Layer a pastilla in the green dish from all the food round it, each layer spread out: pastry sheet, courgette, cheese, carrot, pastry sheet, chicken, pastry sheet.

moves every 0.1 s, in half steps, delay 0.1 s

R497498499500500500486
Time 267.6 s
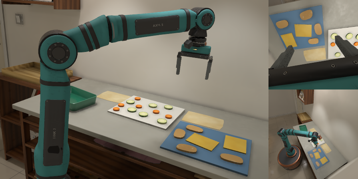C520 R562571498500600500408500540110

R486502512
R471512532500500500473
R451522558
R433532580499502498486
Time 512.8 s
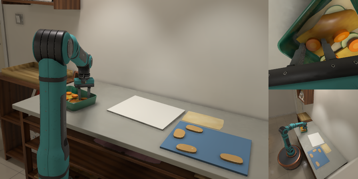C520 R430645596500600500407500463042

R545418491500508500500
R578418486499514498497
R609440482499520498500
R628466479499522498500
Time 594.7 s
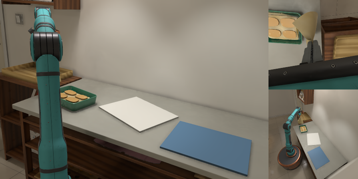C520 R367586621501600500406501534003

R504498498
R505498497
hold
hold
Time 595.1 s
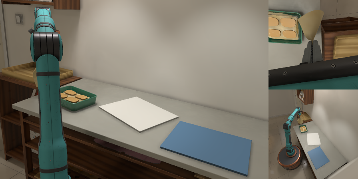C520 R367586621501600500406501534003

hold
hold
hold
hold
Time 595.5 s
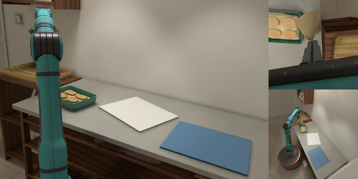C520 R367586621501600500406501534003

hold
hold
hold
hold
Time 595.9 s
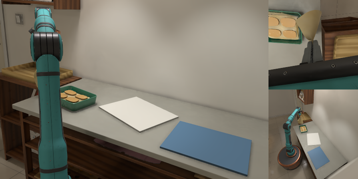C520 R367586621501600500406501534003

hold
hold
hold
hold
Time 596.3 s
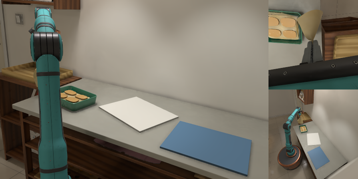C520 R367586621501600500406501534003

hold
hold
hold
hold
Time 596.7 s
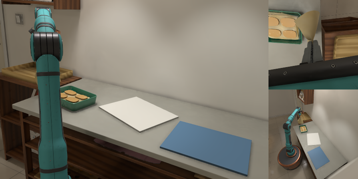C520 R367586621501600500406501534003

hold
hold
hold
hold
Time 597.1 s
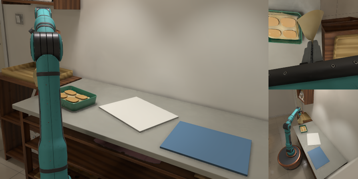C520 R367586621501600500406501534003

R507512492
R513530487501498502500
R535548476
R555554466
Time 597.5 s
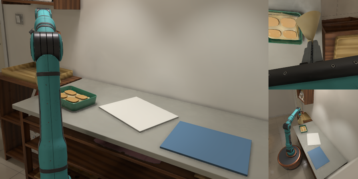C520 R368588621501600500406501534003

R578542459
R593528454
R600522450
R599526451
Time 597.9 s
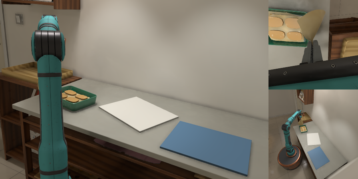C520 R381597614500600500406500534003

R593540454
R589554458
R585566460
R582570462
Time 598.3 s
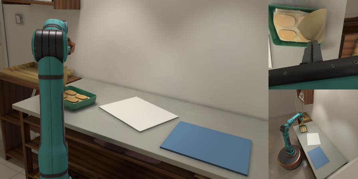C520 R395603607500600500406500534003

R579572461
R579572461
R579572461
R582572462
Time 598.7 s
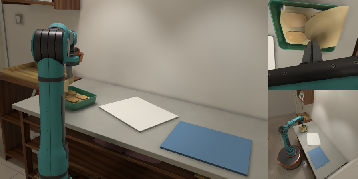C520 R409616601500600500406500534003

R581570460
R581568460
R577566462
R572560465
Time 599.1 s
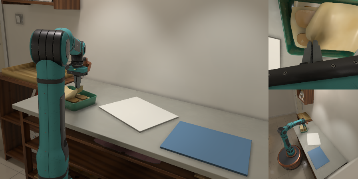C520 R424630594500600500406500534003

R557548472
R541534480
R523518488500498500500
hold
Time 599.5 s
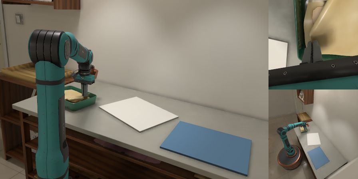C520 R433638589500600500406500534003

hold
R501498497
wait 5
R498498496
hold
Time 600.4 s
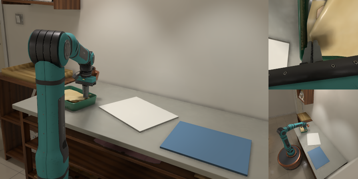C520 R434639589500600500406500533003

hold
hold
R501496497500500500510
R501496497500500500518
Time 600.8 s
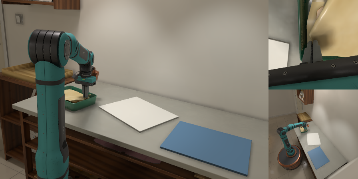C520 R434639589500600500406500533005

hold
hold
hold
R501476497
R505454493
